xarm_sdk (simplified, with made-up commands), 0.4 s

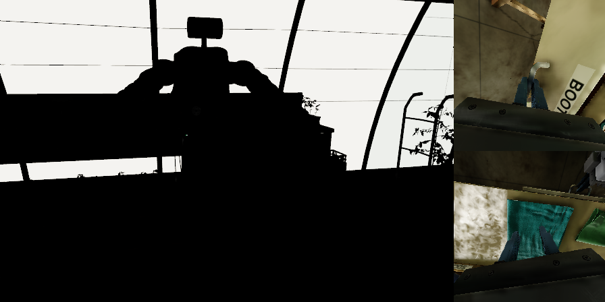R 759 -139 939, 2 -5 -100, -34 94 -5, 41. L 645 47 698, 58 0 -82, 82 1 58, 10. Base. Camera 2050 -315 1282, -95 22 -23, 22 97 1
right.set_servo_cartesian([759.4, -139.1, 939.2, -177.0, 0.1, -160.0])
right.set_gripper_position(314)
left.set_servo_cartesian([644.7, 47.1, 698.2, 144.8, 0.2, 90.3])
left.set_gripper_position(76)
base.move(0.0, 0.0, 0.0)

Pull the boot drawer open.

right.set_servo_cartesian([759.4, -139.1, 939.3, -177.0, 0.1, -160.0])
left.set_servo_cartesian([613.1, 46.9, 697.9, 145.1, 0.0, 90.0])
left.set_gripper_position(52)
base.move(-0.1, 0.0, 0.0)
